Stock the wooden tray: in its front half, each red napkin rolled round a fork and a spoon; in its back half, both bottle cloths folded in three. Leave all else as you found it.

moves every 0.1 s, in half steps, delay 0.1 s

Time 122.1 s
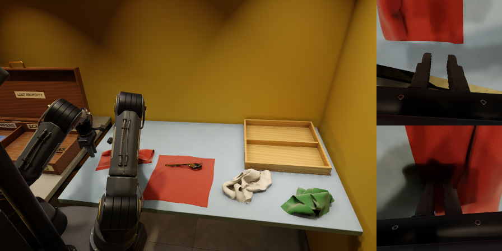C534 R417712486500599512504488599011e444598431 L368695487500600500500500400022e391598423

hold
R500504500498500499506
R501504503
R500504504498500499505
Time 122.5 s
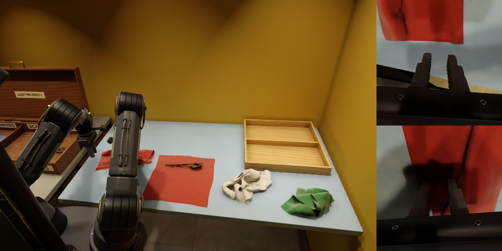C534 R417712487500599512504488599023e444599431 L368695487500600500499500400022e391598423

R500504506498500499500
R500504504498500499506
R500504506
R500504504500500500506
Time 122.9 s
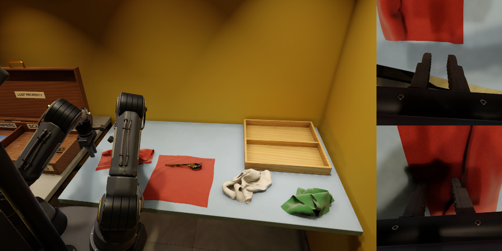C534 R417712488501600510504490599034e445600433 L368695487500600500499500400022e391598423

R500504504
R500504504498500499505
R500504506
R500504504500500500506
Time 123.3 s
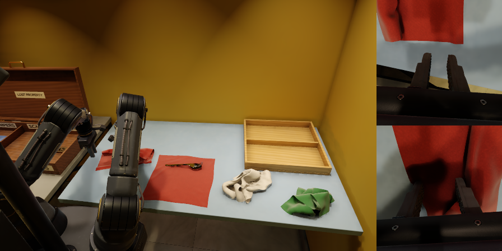C534 R417712490500600509504491600044e445601433 L368695487500600500499500400022e391598422

R500504504500500500500
R500504504498500499506
R502504507
R500502504500500500500
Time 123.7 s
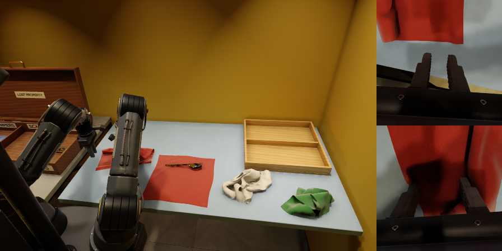C534 R417712491500600507504493600056e445602434 L368695487500600500499500400022e391598422

R500502506500500500497
R500502506500500500490
R500502504500500500497
R499502502502500501506
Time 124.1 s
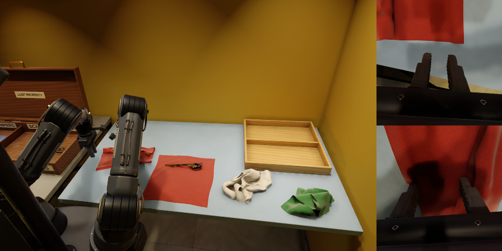C534 R417712492500600505504495600049e445604435 L368695487500600500499500400022e391598422

hold
hold
hold
hold
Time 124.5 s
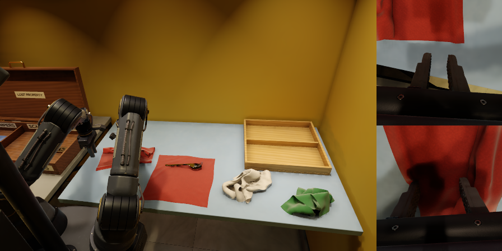C534 R417712493500600506505494600055e445604435 L368695487500600500499500400022e391598422

hold
R499496497501500498497 L503502497500498500500
R500490496500500500493 L508508495500496500500
R501480496500500500500 L512514492500494500500
R502474494498498499490 L515518489500494500500
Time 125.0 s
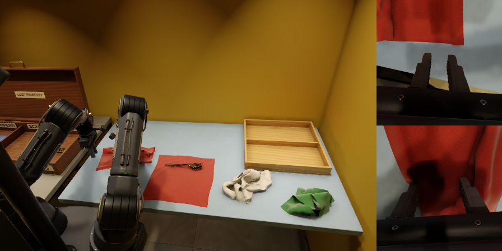C534 R417711492500600505505495600049e446603434 L369697487500600500501500400022e392599422

R505476491496498500490 L518522487500492500500
R513482488496498500486 L519522488500492500500
R519492488496494500500 L519522488500492500500
R523498485496492500494 L518520487501492498500
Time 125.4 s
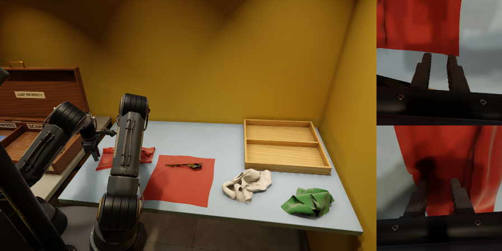C534 R419706491500600503503497600031e448601433 L373702484500600500507500400022e395602421

R525500486498490499500 L518520487500492500500
R522500487498490499497 L518520487500492500500
R519502490498492499500 L514516490500492500500
R514502492498494499500 L509510493
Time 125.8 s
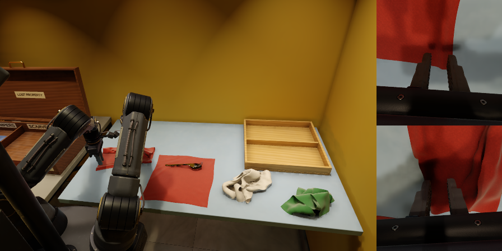C534 R424707488500600501496499600022e451600432 L376706482500600500513500401022e397604420

hold
L501502498
hold
hold
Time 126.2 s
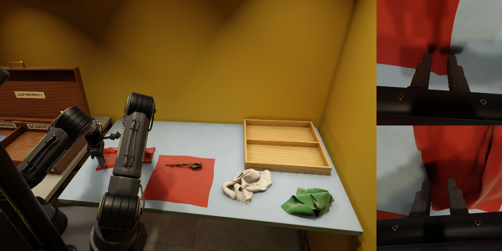C534 R425707487500600500494500600022e452600431 L378707482500600499515500401022e398605420

R501502498 L499502497
R501506498 L499506497
R499512497 L498510499
R498516499 L498514499
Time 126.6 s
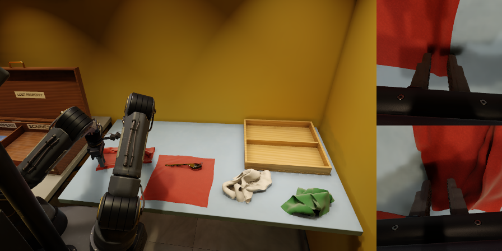C534 R426708487500600500494500600022e452601432 L378708481500600499515499401022e398605420

R498516499 L499516497
R500514500 L499516497
R499512497 L501512498
R499510497 L500508500
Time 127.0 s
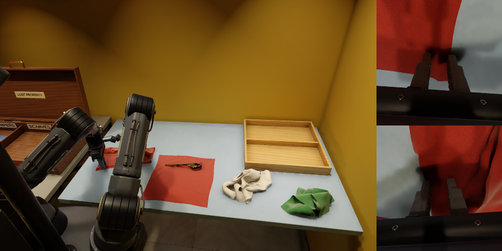C534 R425711488500600500494500600022e452603433 L378712481500600499515499401022e399607422

R501508498
hold
R499502497
hold
R499502497500500500495 L499504497500498500495
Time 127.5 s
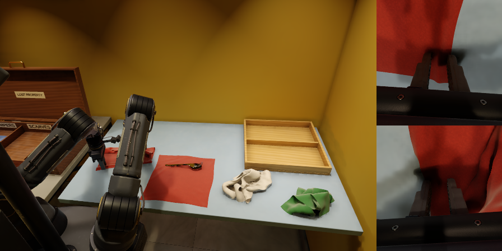C534 R426712487500600500494500600022e452603434 L378712482500600500515500401022e399607422

hold
L498504499500500500500
hold
hold
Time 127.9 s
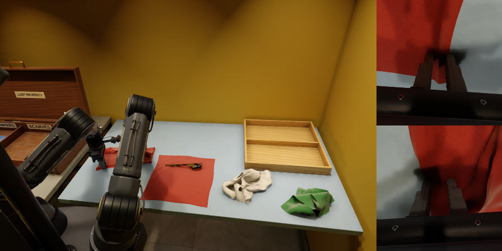C534 R426712487500600500494500600022e452603434 L378712482500600500515500401017e399607422

hold
hold
hold
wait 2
R498502499500500500497 L499504497500500500497
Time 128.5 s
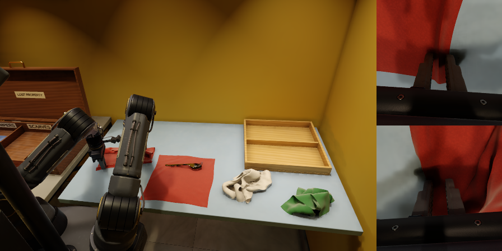C534 R426712487500600500494500600017e452603434 L378712482500600500515500401017e399607422

hold
hold
hold
hold
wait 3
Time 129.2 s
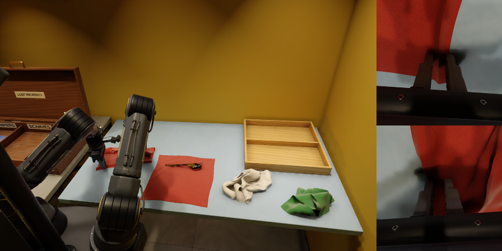C534 R426712487500600499494501600014e452603434 L378712482500600500515500401017e399607422

R499502497502500501496 L499504497500500500496
hold
hold
hold
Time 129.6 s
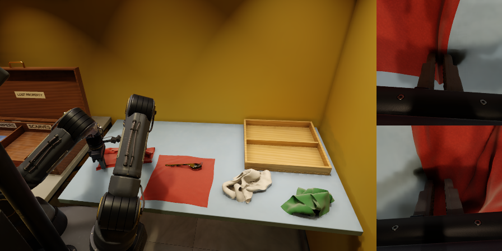C534 R426712487500600500494500600014e452603434 L378712482500600500515500401010e399607422

R498502499500500500497 L499504497500500500497
hold
L498504499500500500504
R499502497500500500497 L498504499500500500497
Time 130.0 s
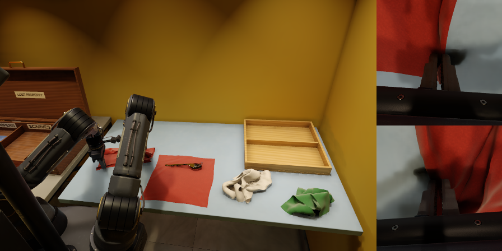C534 R426712487500600500494500600007e452603434 L378712482500600500515500401005e399607422

hold
R499502497500500500505
L499504497500500500505
hold
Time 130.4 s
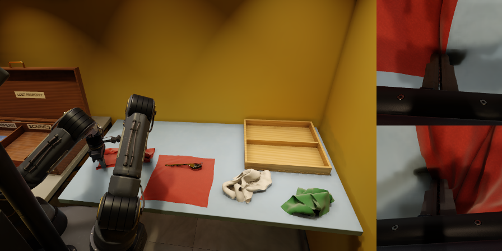C534 R426712487500600500494500600002e452603434 L378712482500600500515500401002e399607422

R499502497500500500495
hold
hold
L499504497500500500495
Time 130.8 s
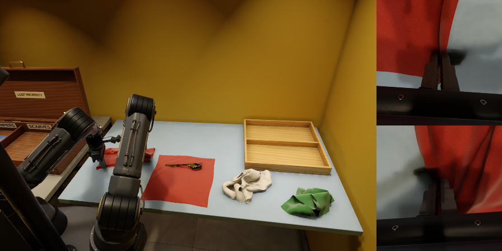C534 R426712487500600500494500600004e452603434 L378712482500600500515500401004e399607422

hold
hold
hold
hold
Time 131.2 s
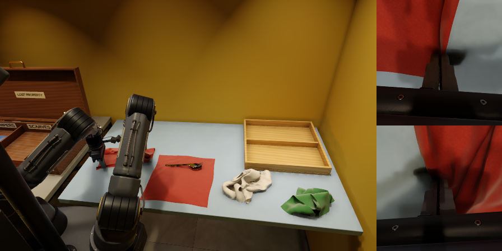C534 R426712487500600500494500600001e452603434 L378712482500600500515500401002e399607422

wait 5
R499498497 L499494497
R499494497500502500500 L498484499
R498486499500504500500 L498468506500504500500
R499480502500504500500 L500458511500506500500
R500478504500506500500 L501456515500506500500
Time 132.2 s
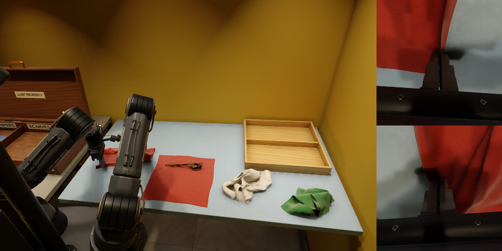C534 R426711487500600500495500600001e452602433 L378709482500600500514500401002e398606421

R500480504500508500500 L502458518500506500500
R500480506498508499500 L500460522500508500500
R499480508496510499500 L503462527500512500500
R498482510496510500500 L503468533500512500500
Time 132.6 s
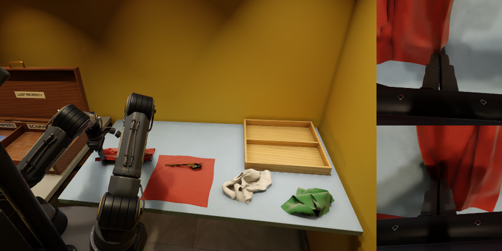C534 R426706489500600499501501600001e452601432 L378699487500600500507500400002e396602421

R500484511494510500500 L504472536500512500500
R502486511494512500500 L505478538500514500500
R501488513494512500500 L504484540500516500500
R501490513493512502500 L504488542498516499500
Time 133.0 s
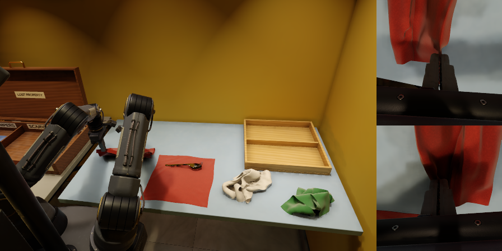C534 R426703492500600495509505600001e451602433 L379694495500600500499499400002e394603424

R501490513493512502500 L505490543496516499500
R503490516493512502500 L505492544496518500500
R503492516493510502500 L505496543496518500500
R502496518492510499500 L507502543494516500500
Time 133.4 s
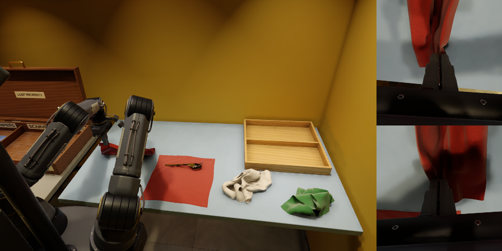C534 R427701495498599490518510598001e451605436 L381692504499600497486497401002e391607433

R502496518494512500500 L505506543494514500500
R500500517493512502500 L504514540496514500500
R503502516493510502500 L505520538496514500500
R502502518495508502500 L506526534495512502500
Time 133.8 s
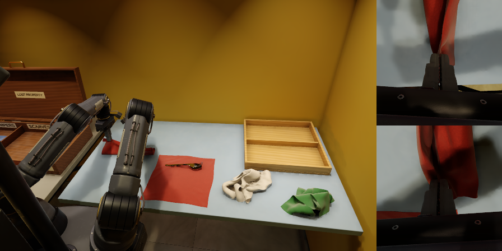C534 R427701499496599485526516595001e449611439 L382693514498600492475492404002e387614443

R502502518495510502500 L504530534495510502500
R502504518495510502500 L505532532496510500500
R503506516493508502500 L504534529496510500500
R501510515493508502500 L504536525495510502500
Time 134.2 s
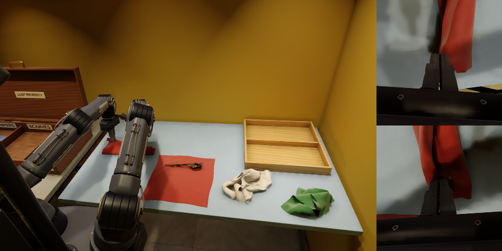C534 R428702504493598481532520593001e448617443 L383700522496599488467487407002e383625452

R501512513495508502500 L503536520495508502500
R501508509496506500500 L503528514496504500500
R500504504 L502520507498502499500
L499510502500502500500
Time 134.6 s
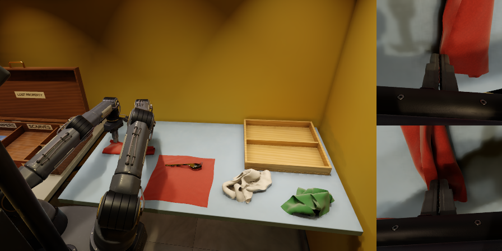C534 R428704507491597477537525590001e447624446 L384707527493599484462483409002e378637459

R501500498499500502500
hold
hold
hold
